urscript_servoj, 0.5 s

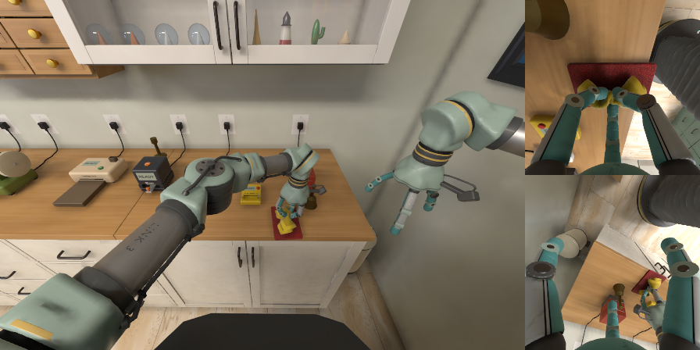R joints 108 62 -98 108 -118 116 97, 449 -349 216, 0 0 -100, 0 100 0, 142, tips 0 -82 147, 71 41 147, -71 41 147. L joints 86 -13 -102 46 -117 99 -118, 561 -98 50, 0 6 -100, -84 -55 -3, 10, tips 0 8 148, 10 -10 148, -16 -9 146. Torso joints 424. Camera 113 -3 591, 78 1 -63, 1 -100 0
servoj([1.8876, 1.0787, -1.7155, 1.8840, -2.0680, 2.0298, 1.6950]) # right
rq_move(0) # right
set_thumb([0.000, -0.082, 0.147]) # right
set_index([0.071, 0.041, 0.147]) # right
set_middle([-0.071, 0.041, 0.147]) # right
servoj([1.5019, -0.2202, -1.7802, 0.8066, -2.0462, 1.7259, -2.0601]) # left
rq_move(237) # left
set_thumb([0.000, 0.008, 0.148]) # left
set_index([0.010, -0.010, 0.148]) # left
set_middle([-0.016, -0.009, 0.146]) # left
set_torso([0.424])

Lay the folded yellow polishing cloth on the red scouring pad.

servoj([1.4698, -0.2487, -1.7906, 0.7462, -2.0482, 1.7031, -2.0789]) # left
rq_move(254) # left
set_thumb([0.000, -0.007, 0.141]) # left
set_index([-0.006, 0.003, 0.137]) # left
set_middle([-0.002, -0.001, 0.139]) # left
